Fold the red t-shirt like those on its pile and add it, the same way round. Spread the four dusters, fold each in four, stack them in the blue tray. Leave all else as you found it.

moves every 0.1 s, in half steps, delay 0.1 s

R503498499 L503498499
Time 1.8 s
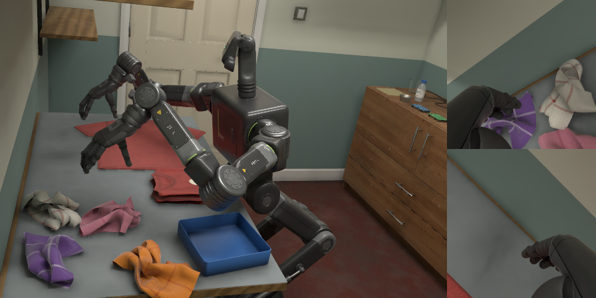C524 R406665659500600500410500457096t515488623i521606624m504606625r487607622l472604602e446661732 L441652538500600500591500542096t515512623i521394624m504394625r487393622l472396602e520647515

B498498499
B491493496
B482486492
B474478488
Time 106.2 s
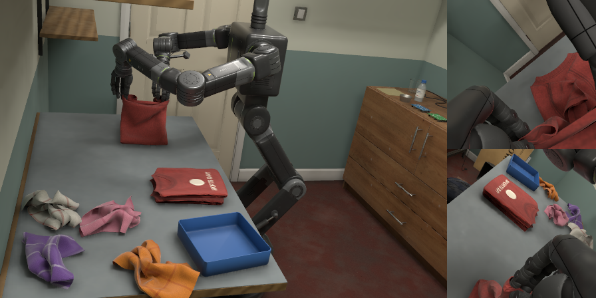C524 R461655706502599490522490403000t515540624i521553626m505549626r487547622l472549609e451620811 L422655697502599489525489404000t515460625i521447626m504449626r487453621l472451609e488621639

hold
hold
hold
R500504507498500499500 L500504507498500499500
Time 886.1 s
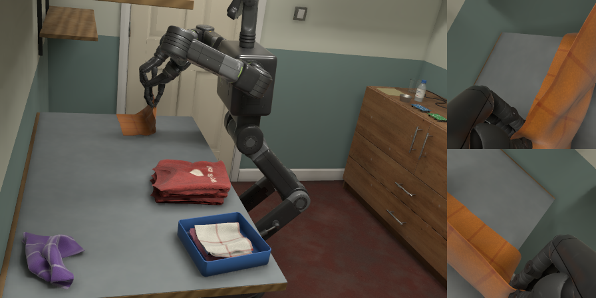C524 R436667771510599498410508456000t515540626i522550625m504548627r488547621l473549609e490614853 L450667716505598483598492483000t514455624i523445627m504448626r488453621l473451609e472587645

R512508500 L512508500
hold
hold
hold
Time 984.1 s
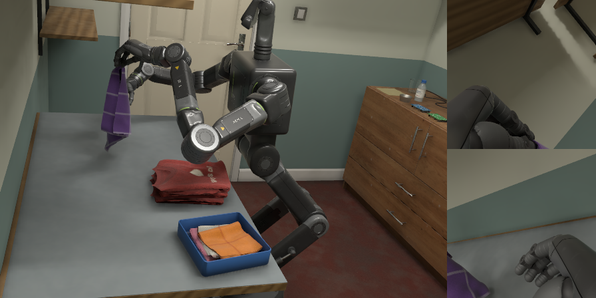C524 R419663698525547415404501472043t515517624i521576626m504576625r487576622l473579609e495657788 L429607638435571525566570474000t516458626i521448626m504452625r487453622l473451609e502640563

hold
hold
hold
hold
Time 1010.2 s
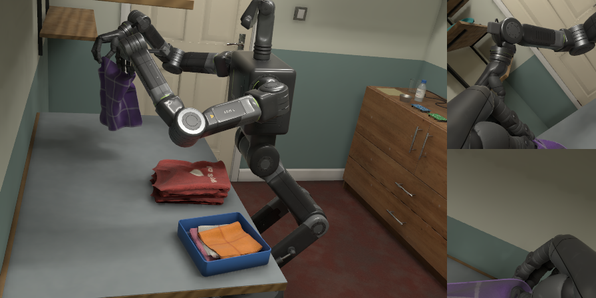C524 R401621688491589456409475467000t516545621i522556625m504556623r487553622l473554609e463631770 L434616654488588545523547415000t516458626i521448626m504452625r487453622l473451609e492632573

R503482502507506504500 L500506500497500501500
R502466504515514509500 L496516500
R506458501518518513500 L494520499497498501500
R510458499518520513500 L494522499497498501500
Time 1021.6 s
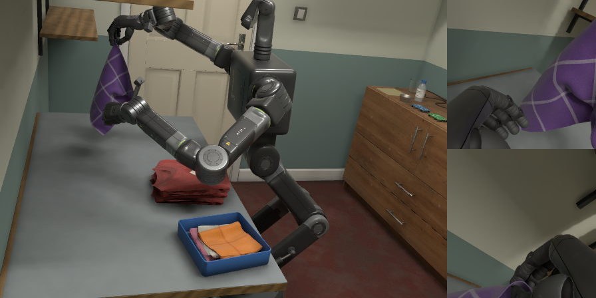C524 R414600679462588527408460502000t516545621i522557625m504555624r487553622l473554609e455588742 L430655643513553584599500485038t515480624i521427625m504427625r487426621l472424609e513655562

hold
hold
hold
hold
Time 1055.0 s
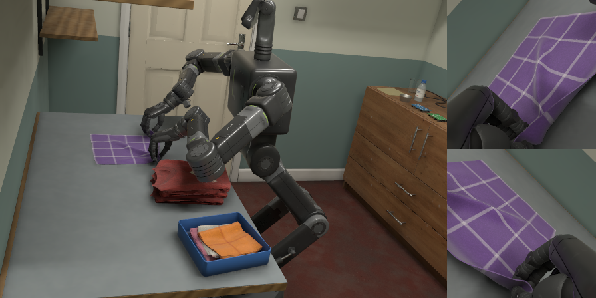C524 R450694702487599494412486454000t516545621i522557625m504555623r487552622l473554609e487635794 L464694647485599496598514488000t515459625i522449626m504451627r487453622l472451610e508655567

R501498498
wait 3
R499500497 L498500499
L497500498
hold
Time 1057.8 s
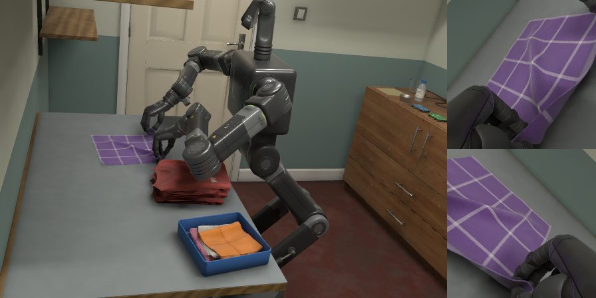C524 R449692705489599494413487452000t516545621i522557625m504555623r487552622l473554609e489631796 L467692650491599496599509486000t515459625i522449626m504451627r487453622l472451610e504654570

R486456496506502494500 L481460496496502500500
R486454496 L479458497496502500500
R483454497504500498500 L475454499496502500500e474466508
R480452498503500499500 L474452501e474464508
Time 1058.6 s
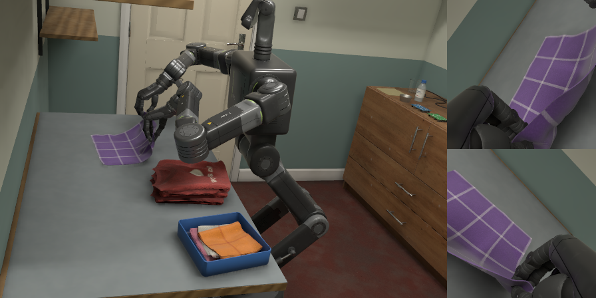C524 R441673705493600499412493453000t516546621i522557625m504555623r487552622l473554609e484624795 L456673650491599490598507484000t515459625i522449626m504451627r487453622l472451610e494641574

R468446502 L466448503
R468446502501502503500 L466446503496500502500
R467446504 L464446502
R466444506501502503500e491480495 L463446504498500503500
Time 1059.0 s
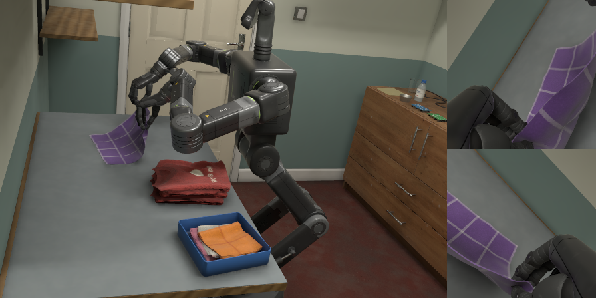C524 R434663706492600500412492453000t516546621i522557625m504555623r487552622l473554609e482622793 L448663651490599487598508483000t515459625i523449626m504451627r487453622l472451610e490635577

R465444507e494478499 L465446505498500503500
R466446506500500504500 L464446506498500503500
R465446505500502504500 L464446506498500503500e483462518
R464448506500502504500 L466448506498500503500e485462517
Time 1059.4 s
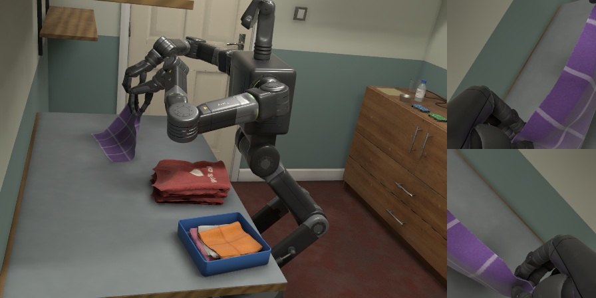C524 R427653708490600500412491454000t516546621i522557625m504555623r487552622l473554609e481618793 L441653652489598486598509483000t515459625i523449626m504451627r487453622l472451610e487630580

R465450507 L466448506499500506500e486466520
R468450507500500504500 L468452507e487470518
R471450506 L468452507500500504500
R470452508498500503500 L468452507500500504500
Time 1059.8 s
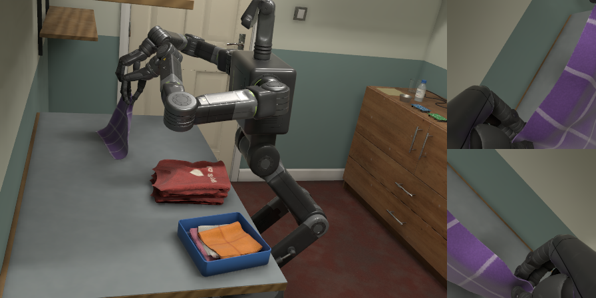C524 R419642710487599500412489454000t516546621i522557625m504555623r487552622l473554609e478615790 L433642654486598485598511483000t515459625i523449626m504451627r487453622l472451610e484621585

R470456508498500503500 L471456506500500504500
R471460506 L474460505500500504500
R474462505 L474464505
R476464505499500502500 L475466506499500502500
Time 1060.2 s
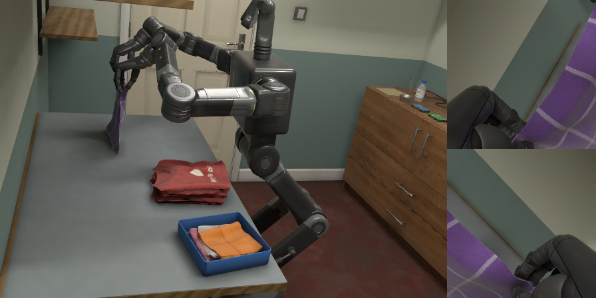C524 R413635711486599499412487454000t516546621i522557625m504555623r487552622l473554609e477614789 L427635656484597484598514483000t515459625i523449626m504451627r487453622l472451610e482617587

R476468505 L476470505
R479474504 L481472505
R489484503 L488484500
R498492499
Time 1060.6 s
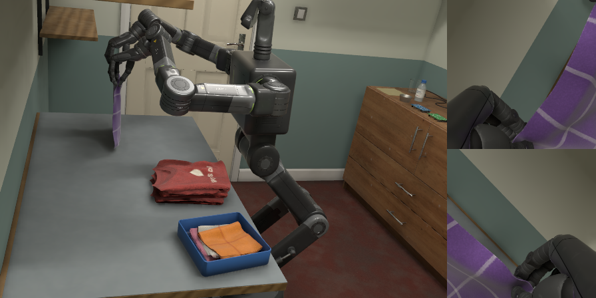C524 R408629713486599498412486454000t516546621i522557625m504555623r487552622l473554609e475612787 L422629657483597484598514483000t515459625i523449626m504451627r487453622l472451610e481614591

L503498499
R504496498
hold
hold
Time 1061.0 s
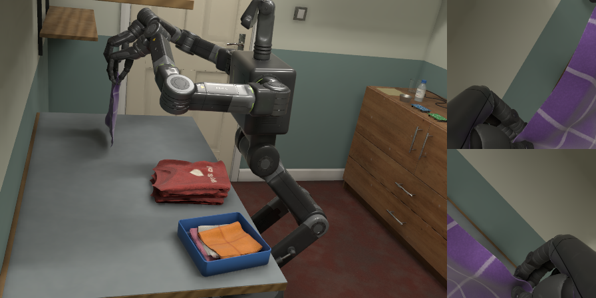C524 R407628713486599498412486454000t516546621i522557625m504555623r487552622l473554609e474612787 L421628657483597484598514483000t515459625i523449626m504451627r487453622l472451610e481613592

hold
L504496498
hold
hold
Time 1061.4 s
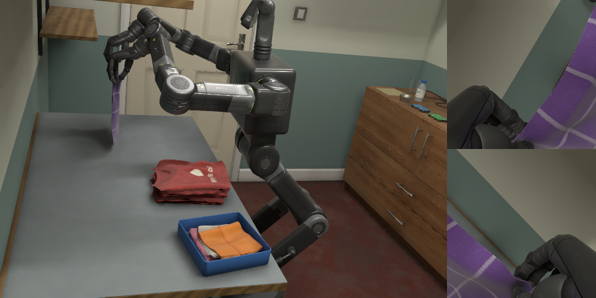C524 R407628713486599498412486454000t516546621i522557625m504555623r487552622l473554609e474612787 L421628657483597484598514483000t515459625i523449626m504451627r487453622l472451610e481613592

hold
hold
hold
hold
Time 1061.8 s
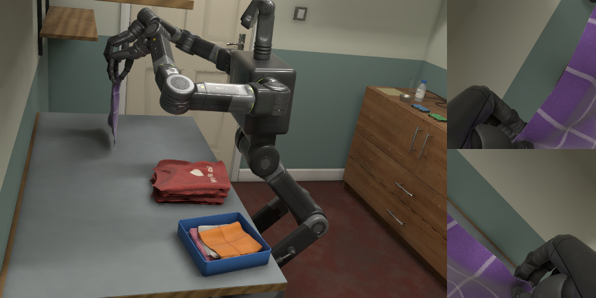C524 R407628713486599498412486454000t516546621i522557625m504555623r487552622l473554609e474612787 L421628657483597484598514483000t515459625i523449626m504451627r487453622l472451610e481613592

hold
hold
hold
hold
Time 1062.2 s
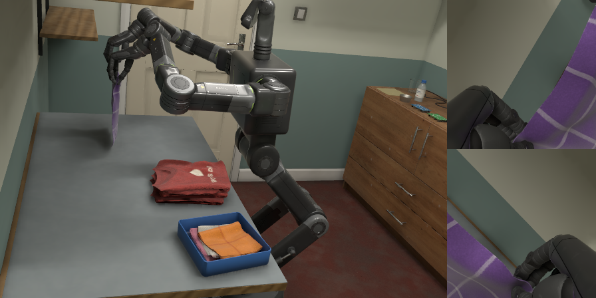C524 R407628713486599498412486454000t516546621i522557625m504555623r487552622l473554609e474612787 L421628657483597484598514483000t515459625i523449626m504451627r487453622l472451610e481613592

hold
hold
hold
hold
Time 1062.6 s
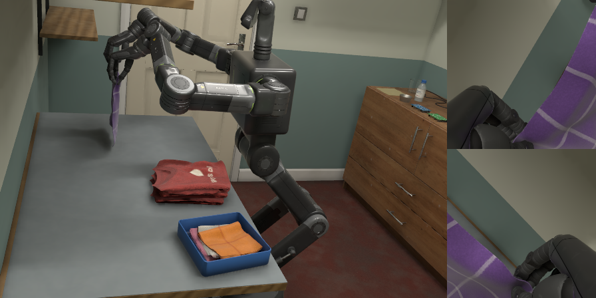C524 R407628713486599498412486454000t516546621i522557625m504555623r487552622l473554609e474612787 L421628657483597484598514483000t515459625i523449626m504451627r487453622l472451610e481613592

hold
hold
hold
hold
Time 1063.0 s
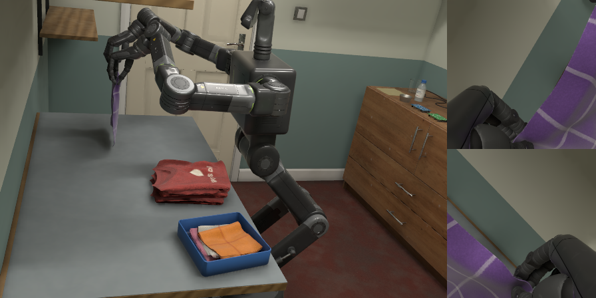C524 R407628713486599498412486454000t516546621i522557625m504555623r487552622l473554609e474612787 L421628657483597484598514483000t515459625i523449626m504451627r487453622l472451610e481613592

hold
hold
B500499500
B500493500
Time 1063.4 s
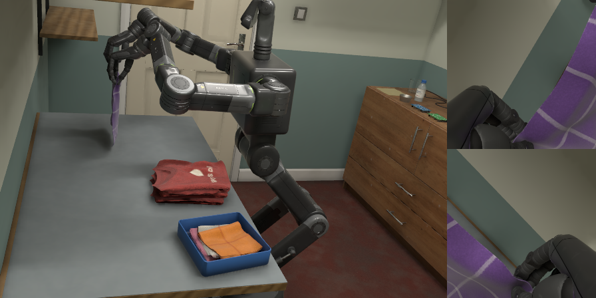C524 R407628713486599498412486454000t516546621i522557625m504555623r487552622l473554609e474612787 L421628657483597484598514483000t515459625i523449626m504451627r487453622l472451610e481613592

B500482500
B500471500
B500461500
B500453500
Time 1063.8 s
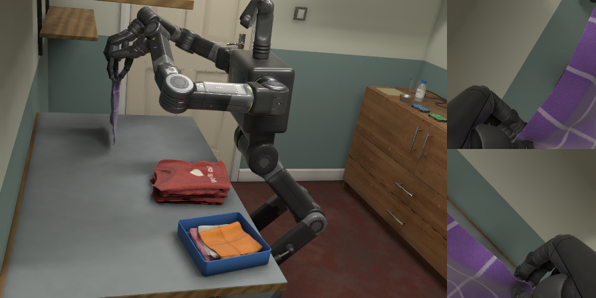C524 R405628721485599499412486454000t516546621i522557625m504555623r487552622l473554609e472612799 L419628665483597484597514483000t515459625i523449626m504451627r487453622l472451610e478613603

B500449500
B500448500
B500448500
B500451500
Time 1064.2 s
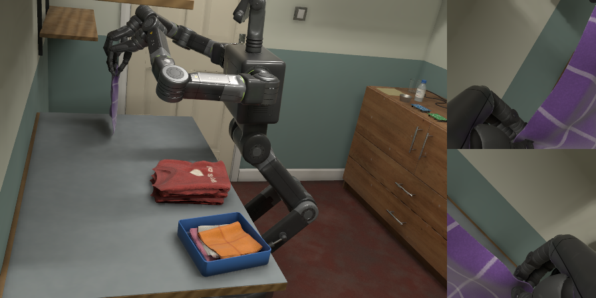C524 R399628744486599498412486455000t516546621i522557625m504555623r487552622l473554609e466612821 L413628689483597484598514483000t515459625i523449626m504451627r487453622l472451610e472613625

L505498496 B500458500
B500467500
R503496490502500501500 B500477500
B500489500
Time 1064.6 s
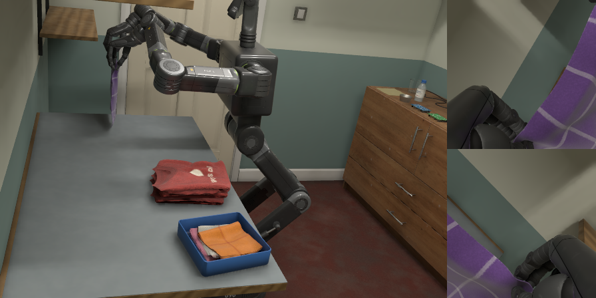C524 R395628761486599498412486454000t516546621i522557625m504555623r487552622l473554609e462612835 L409628706483597484598514483000t515459625i523449626m504451627r487453622l472451610e469613639

R504496493
hold
hold
hold
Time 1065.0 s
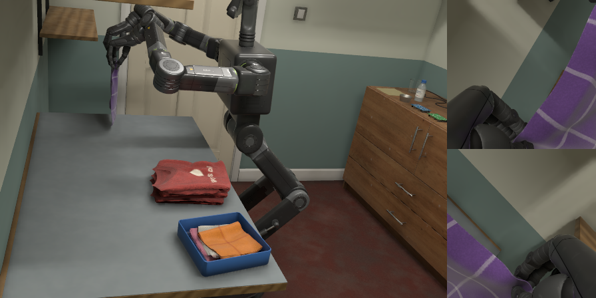C524 R395628761485599499412486454000t516546621i522557625m504555623r487552622l473554609e462612835 L409628705483597484598514483000t515459625i523449626m504451627r487453622l472451610e469613640

hold
hold
hold
hold
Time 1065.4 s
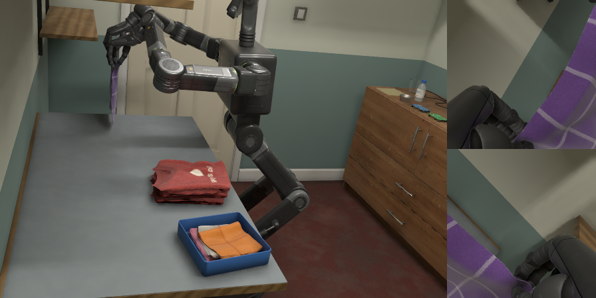C524 R395629762485599498412486455000t516546621i522557625m504555623r487552622l473554609e462612836 L409628707483597484598514483000t515459625i523449626m504451627r487453622l472451610e468613641

R504496498 L504498498
hold
hold
hold
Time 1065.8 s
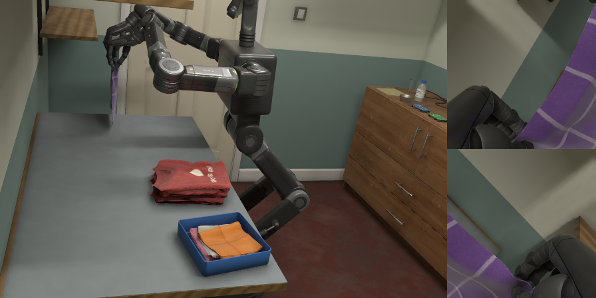C524 R395628762485599498412486454000t516546621i522557625m504555623r487552622l473554609e462612836 L409628706483597484598514483000t515459625i523449626m504451627r487453622l472451610e468613641

hold
hold
hold
hold
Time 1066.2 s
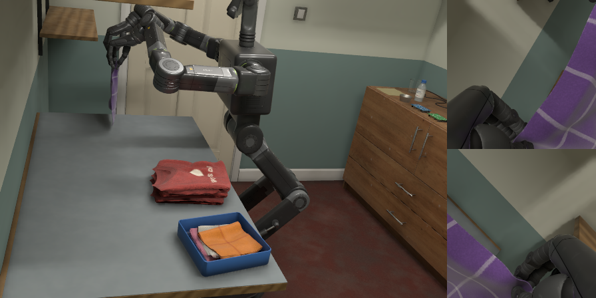C524 R395628762485599498412486454000t516546621i522557625m504555623r487552622l473554609e462612836 L409628706483597484598514483000t515459625i523449626m504451627r487453622l472451610e468613641

hold
hold
hold
hold
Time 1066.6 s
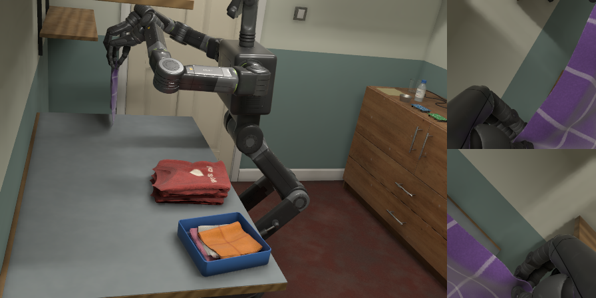C524 R395628762485599498412486454000t516546621i522557625m504555623r487552622l473554609e462612836 L409628706483597484598514483000t515459625i523449626m504451627r487453622l472451610e468613641

hold
hold
hold
hold
hold
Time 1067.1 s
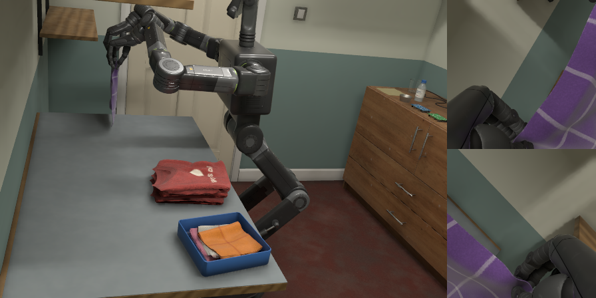C524 R395628762485599498412486454000t516546621i522557625m504555623r487552622l473554609e462612836 L409628706483597484598514483000t515459625i523449626m504451627r487453622l472451610e468613641

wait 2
R504498498 L505498496
R505498496500502500500 L506498494
R508498495 L507498492500498500500
R509496493 L508498491
R510496494500502500500 L510498492
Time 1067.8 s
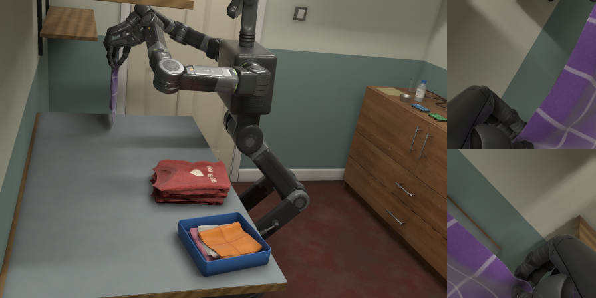C524 R395628762485599498412486455000t516546621i522557625m504555623r487552622l473554609e462612836 L410628706483597484598514483000t515459625i523449626m504451627r487453622l472451610e469613640

R509498493 L510498492
R508498495 L507498492500498500500
R508498495500502500500 L507500492
hold
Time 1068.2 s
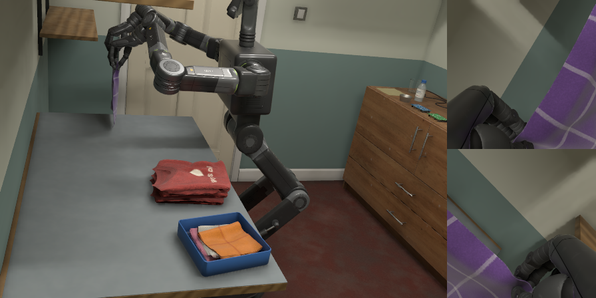C524 R397628761485599499411486456000t516546621i522557625m504555623r487552622l473554609e462612836 L411628704483597484598514484000t515459625i523449626m504451627r487453622l472451610e469614639

hold
hold
hold
hold
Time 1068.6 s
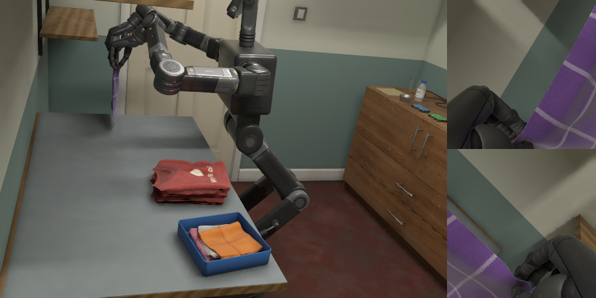C524 R397628761485599499411486457000t516546621i522557625m504555623r487552622l473554609e462612836 L411629704483597484598514485000t515459625i523449626m504451627r487453622l472451610e469614638

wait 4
R511502502 L510502499
R518508506 L518508501
R521514508 L522514502498500499500e502500497
R521518508 L521516503e503494490
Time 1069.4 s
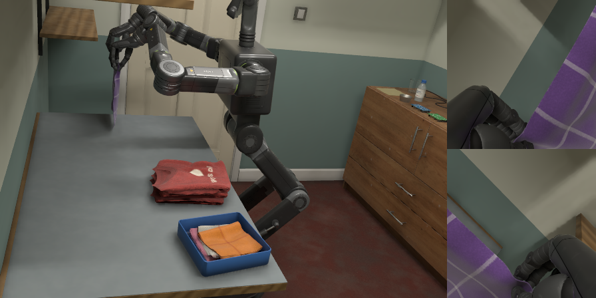C524 R399630761485599499411486457000t516546621i522557625m504555623r487552622l473554609e464613838 L413630704483597484598514485000t515459625i523449626m504451627r487453622l472451610e470614638

R522522506501500498500 L521520503e504492489
R523526504 L521526503499500497500e503500490
R524524503504500498500 L524526503e502504497
R526528504502500497500 L527528505500500496500
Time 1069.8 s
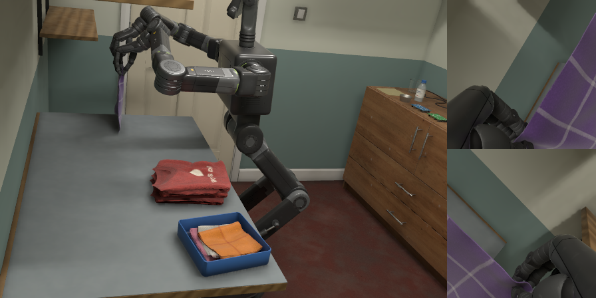C524 R403635763486599499411487457000t516546621i522557625m504555623r487552622l473554609e467614840 L417635705485597483598513484000t515459625i523449626m504451627r487453622l472451610e470614636

R529526506502500497500 L529526506500500496500
R531526507502500497500 L531526507499500495500
R533526508502500497500 L533528508499500495500
R534528506502500497500 L535528507
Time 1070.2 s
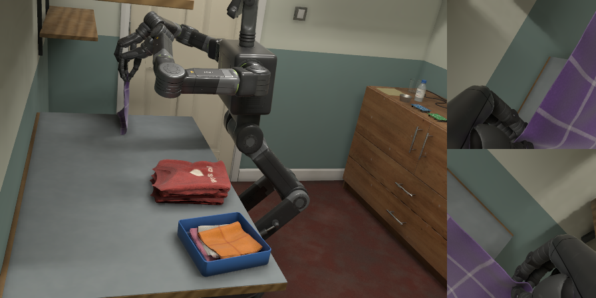C524 R408640764488599501411490457000t516546621i522557625m504555623r487552622l473554609e470615842 L422640706487598482598510484000t515459625i523449626m504451627r487453622l472451610e470616636

R534528506502500497500 L534528506500500496500
R534528506500500496500 L534530506e501500498
R535530507500500496500 L535530507500500496500e501488494
R535530507500498496500 L535528507500498496500e500492500
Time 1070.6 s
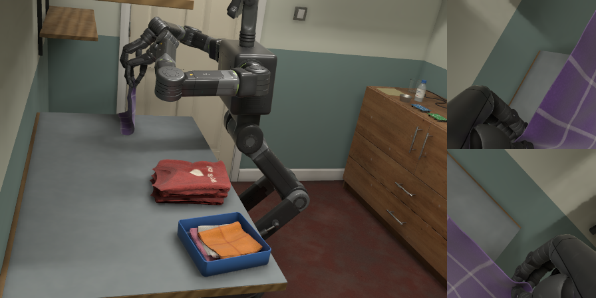C524 R415647766491600501410493457000t516546621i522557625m504555623r487552622l473554609e475617846 L429647708490598482599507484000t515459625i523449626m504451627r487453622l472451610e470618636

R535530507502500497500 L535528507500498496500
R533528508502500497500 L535528507500500496500
R533528508502500497500 L534530506500500496500e498502503
R534528506500500496500 L534530506500500496500e498488503
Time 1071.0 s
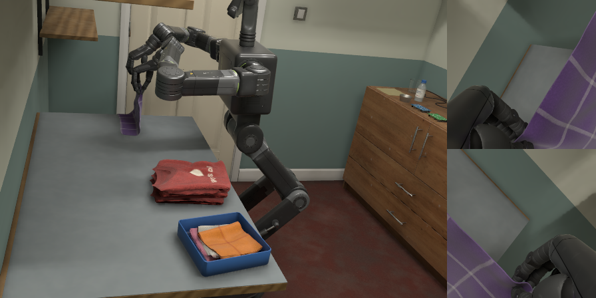C524 R422654768494600502410495456000t516546621i522557625m504555623r487552622l473554609e480617849 L436654710493598482599504485000t515459625i523449626m504451627r487453622l472451610e470619636

R534528506500500496500 L533526508e497492505
R533526508502500497500 L533526508500500496500e498506508
R531526507502500497500 L531526507
R529524506500500496500 L529526506500498496500
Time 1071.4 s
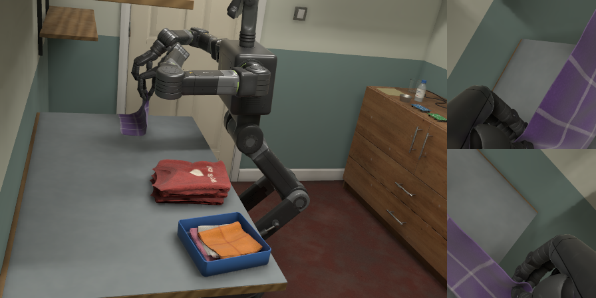C524 R429660769496600503410498456000t516546621i522557625m504555623r487552622l473554609e484617851 L443660712496598482599501485000t515459625i523449626m504451627r487453622l472451610e470619637

R527524505501500494500 L527524505501498494500e496500507
R526522504503500490500 L526522504501498491500e496484507
R523520504504500489500 L523520504499498490500e495488504
R521518503504500489500 L521518503500498488500e497502510
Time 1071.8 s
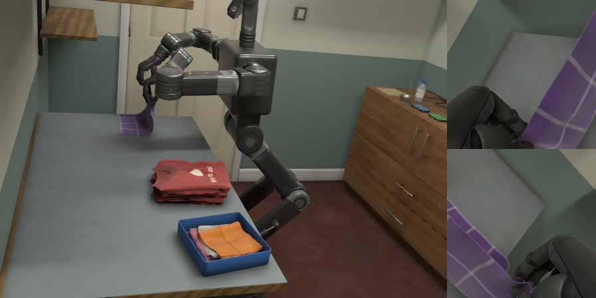C524 R433664770501600504410502456000t516546621i522557625m504555623r487552622l473554609e486618852 L448664713500598483599498487000t515459625i523449626m504451627r487453622l472451610e469619638

R520518502503500490500 L519518504502498489500
R517514503502500492500 L517514503501498491500
R511508502 L512508500
R504502500501500498500 L505502499499500497500
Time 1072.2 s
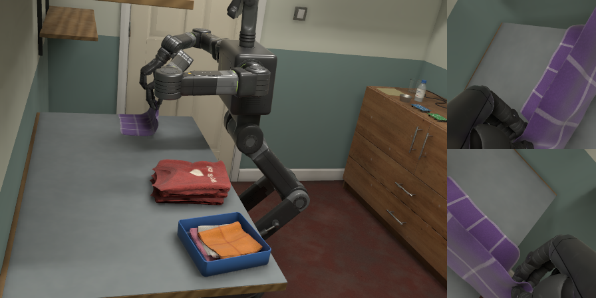C524 R438669771508599506411510456000t516546621i522557625m504555623r487552622l473554609e486618852 L452668714508598483599490488000t515459625i523449626m504451627r487453622l472451610e469620640

hold
hold
R501496498
hold
R499498497 L499498497
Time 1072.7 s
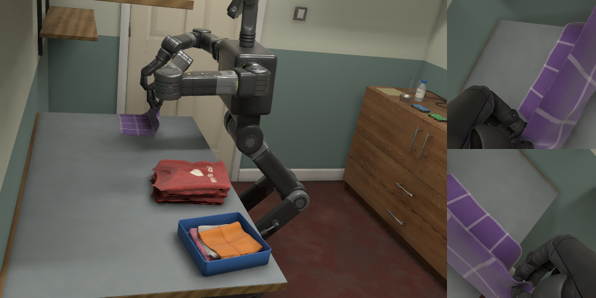C524 R438669771508599506411510456000t516546621i522557625m504555623r487552622l473554609e486618852 L452669714508598483599489488000t515459625i523449626m504451627r487453622l472451610e469621640

R493500496501500498500 L493500496501500498500
R483500493500500496500 L483502493502500497500
R477502491501500494500 L477504491503500495500
R474504489501500494500 L475504492501498494500
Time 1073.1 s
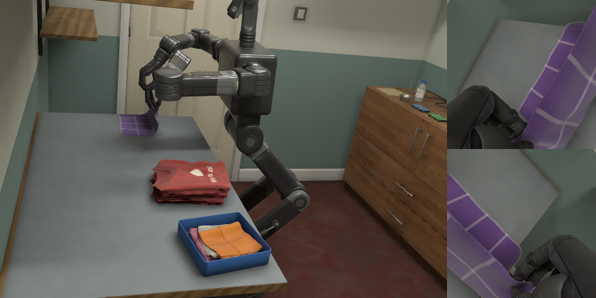C524 R435669771511599507411513456000t516546621i522557625m504555623r487552622l473554609e483619850 L449669713511598483598487488000t515458625i523449626m504451627r487453622l472451610e469621638

R474506489501500494500 L475506492501498494500
R471508490501500494500 L472508493501498494500
R471510490501500494500 L471510490501498494500
R471510490501500494500 L471512490501498494500
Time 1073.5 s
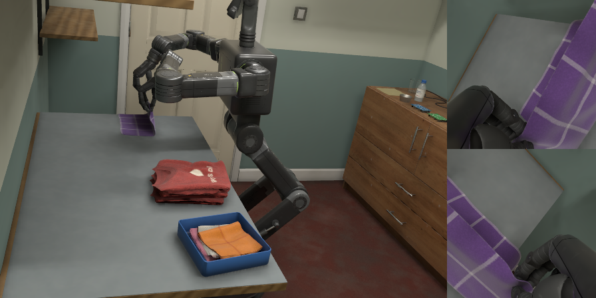C524 R430671769515599507412517457000t516546621i522557625m504555623r487552622l473554609e479620848 L444671712515598484598483489000t515458625i523449626m504451627r487453622l472451610e470622638

R471514490501500494500 L471516490501498494500
R473518491500500496500 L473518491501498494500
R473524491500500496500e479504485 L473522491502496497500
R475526492500500496500 L473526491502496497500
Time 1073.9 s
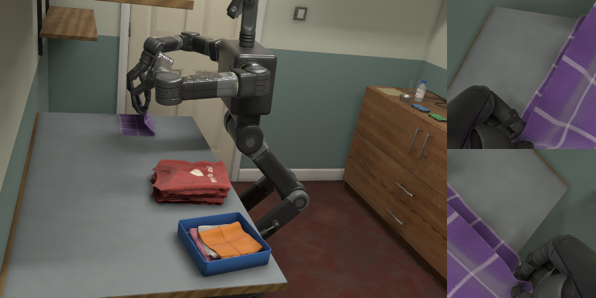C524 R423675767520598508413522457000t516546621i522557625m504555623r487552622l473554609e472623844 L438675710520597485597478491000t515458625i523448626m504451627r487453622l472451610e470625637

R475526492500498496500 L475528492502496497500
R476526493500498496500 L477528491500496496500
R476528493500498496500 L479528492502496497500e500508504
R478528494499500497500 L479530492502496497500
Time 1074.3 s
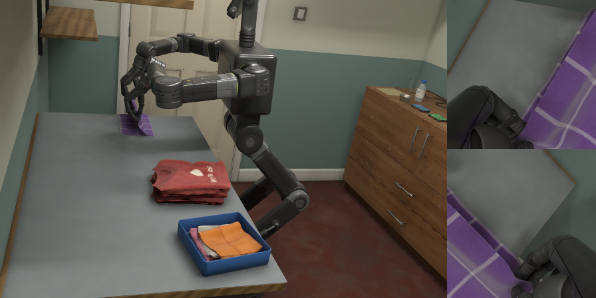C524 R418680766523597508414525456000t516546621i522557625m504555623r487552622l473554609e469624841 L433681709523596486597476493000t515458625i523448626m504451627r487453622l472451610e470627638

R481528493499500497500 L481528493
R482528494499500497500 L482528494501496498500
R483526493499498497500 L485526494501496498500
R485526494 L485526494502496497500
